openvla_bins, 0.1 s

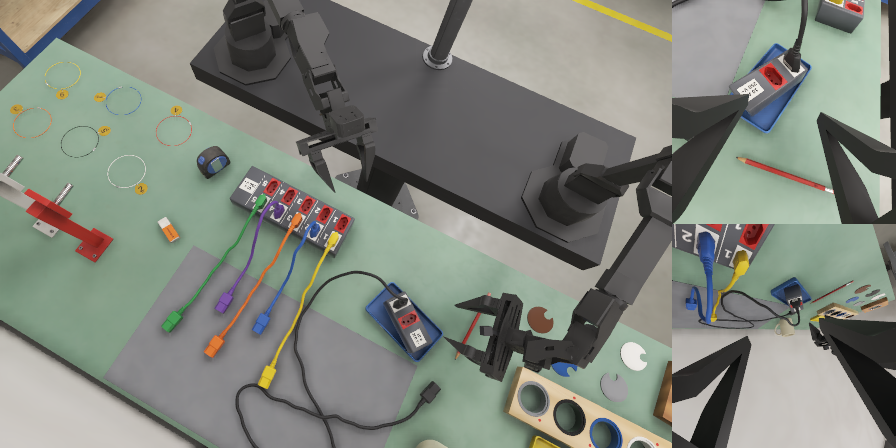R 26 -83 729, 27 90 35, 92 -35 17, 66. L 236 196 738, -66 -3 75, 42 -84 34, 66. Camera 856, 6 -33 -94

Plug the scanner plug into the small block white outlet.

128 128 128 128 128 128 254 135 126 126 128 128 128 255
